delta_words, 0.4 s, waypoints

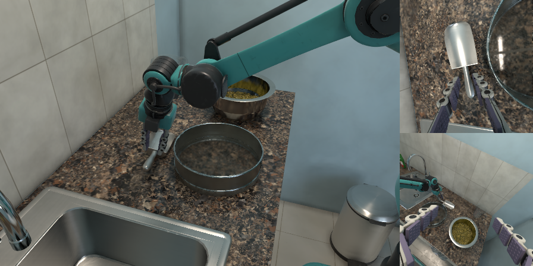R 314 22 932, -86 51 -2, -8 -9 99, 116. L -122 526 694, -17 95 26, 96 22 -19, 30. Camera 599, 1 57 82, 100 -1 0

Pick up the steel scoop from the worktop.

R right 0 L left 7 down 47 away 18 close 6
